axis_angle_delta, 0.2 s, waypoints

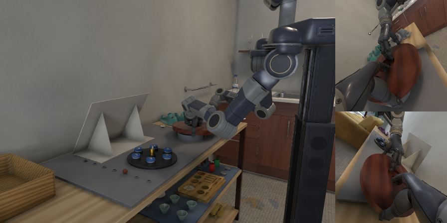R 368 -371 64, 12 15 -98, 65 74 19, 89, tips 16 -6 124, 23 97 125, 6 97 125, -10 40 61, -21 40 56. L 421 -215 65, 1 -19 -98, -6 98 -19, 92, tips 15 5 125, 23 -104 125, 6 -101 125, -10 -40 61, -21 -40 56. Base. Camera 269 1132 455, 22 -96 -20, -97 -22 1

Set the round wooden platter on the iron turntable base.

right position: 0.1 0.0 0.1; rotation: -0.69 -0.54 -0.49 0.4; gripper: 7.4; thumb: 0.1 4.2 -0.1; index: -0.1 -2.4 0.1; middle: -0.1 -2.0 -0.2; ring: 0.0 0.0 -0.3; little: 0.0 0.1 -0.2
left position: 0.0 -0.1 0.0; rotation: 0.55 0.83 0.05 0.4; gripper: 7.8; thumb: 0.0 -3.6 0.2; index: -0.1 2.1 0.4; middle: -0.1 2.2 -0.1; ring: 0.0 -0.1 -0.4; little: 0.0 -0.1 -0.3
base: 0.0 -0.1 0.0
